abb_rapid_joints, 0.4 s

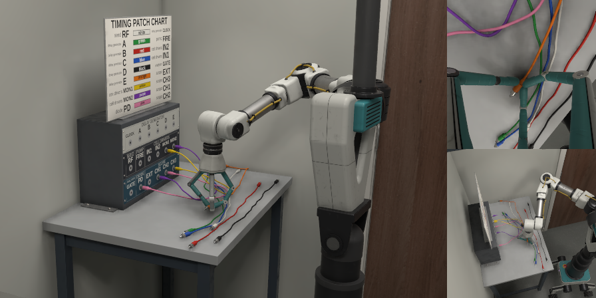R joints 94 47 -113 124 79 -72 -102, 483 -157 -10, 0 0 -100, -100 -1 0, 6, tips 0 -11 166, 5 6 165, -5 7 166. Torso joints 368. Base. Camera -414 1269 656, 50 -83 -26, -85 -52 2
MoveAbsJ [94.4,46.8,-112.6,123.7,79.4,-72.1,-102.2], vmax, fine, tool0;
g_MoveTo 5.7;
Set_thumb [0.0,-11.3,166.0];
Set_index [4.9,5.9,165.2];
Set_middle [-4.9,7.4,165.7];
Set_torso [367.9];
Set_base [0.0,0.0,0.0];

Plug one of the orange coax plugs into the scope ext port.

MoveAbsJ [96.0,40.6,-110.9,123.1,82.3,-73.3,-96.7], vmax, fine, tool0;
g_MoveTo 0.0;
Set_thumb [0.0,0.2,159.5];
Set_index [-3.4,-2.1,159.3];
Set_middle [3.6,-2.6,158.8];
Set_torso [368.7];
Set_base [0.2,0.0,0.0];
